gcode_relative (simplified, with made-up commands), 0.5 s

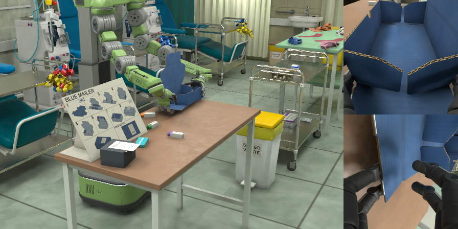R 564 -283 52, 0 76 -64, 0 64 76, 34, tips 18 -26 147, 18 25 147, -18 25 146, -18 -26 147. L 538 61 42, -1 -97 -24, -100 1 -1, 126, tips 19 83 138, 18 -74 143, -18 -75 144, -18 85 139. Base. Camera 1568 -2400 794, -41 86 -32, 90 43 0

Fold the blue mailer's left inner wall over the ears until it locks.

T1 G91 G1 X-0.3 Y30.3 Z53.8 A0.9 B-0.1 C0.1 S32.3
T1 M100 (thumb) 0.0 1.0 -0.8
T1 M100 (ring) 0.0 0.9 -0.2
T2 G91 G1 X-0.1 Y0.2 Z-5.5
